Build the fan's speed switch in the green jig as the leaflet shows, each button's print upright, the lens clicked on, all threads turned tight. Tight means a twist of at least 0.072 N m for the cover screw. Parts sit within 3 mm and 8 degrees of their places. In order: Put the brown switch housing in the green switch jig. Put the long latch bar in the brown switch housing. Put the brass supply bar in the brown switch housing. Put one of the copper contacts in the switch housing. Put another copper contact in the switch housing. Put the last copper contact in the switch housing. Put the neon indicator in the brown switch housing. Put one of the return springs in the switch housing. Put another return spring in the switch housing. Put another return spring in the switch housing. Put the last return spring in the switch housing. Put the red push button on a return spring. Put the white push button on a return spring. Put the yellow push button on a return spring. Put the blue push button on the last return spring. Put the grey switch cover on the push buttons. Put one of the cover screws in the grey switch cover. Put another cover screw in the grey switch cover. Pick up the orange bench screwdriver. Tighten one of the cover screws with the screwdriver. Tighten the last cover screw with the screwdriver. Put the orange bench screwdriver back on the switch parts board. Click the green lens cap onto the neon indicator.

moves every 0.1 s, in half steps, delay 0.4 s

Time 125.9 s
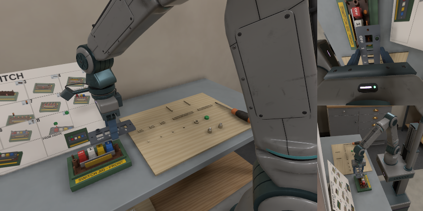C529 R456583355499600501452499588059e523484311

hold
hold
R501506497
R504512498
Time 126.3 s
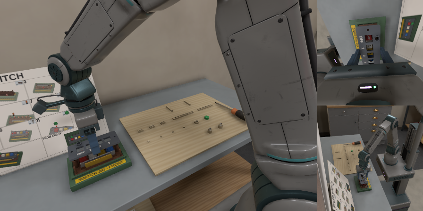C529 R447585344499600501451499587059e518485309

R504512498
R502510499
hold
hold
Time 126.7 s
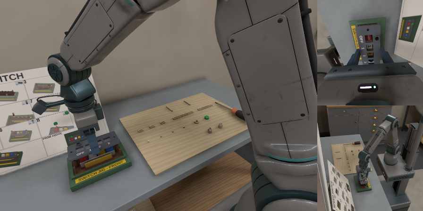C529 R447585344499600500452499587059e518485309

hold
R501508497
R501516497
R501520497
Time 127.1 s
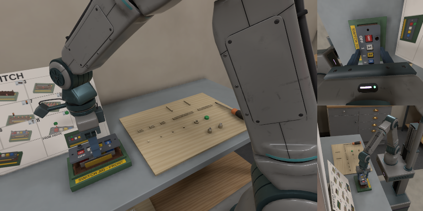C529 R447587344499600500451499587059e518485310

R502518499
R502512499
hold
hold
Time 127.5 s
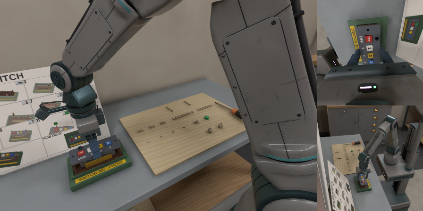C529 R447589344499600500451499587059e517486310

hold
hold
R501502497
hold
hold
R501502497500500500510
R501502497500500500509
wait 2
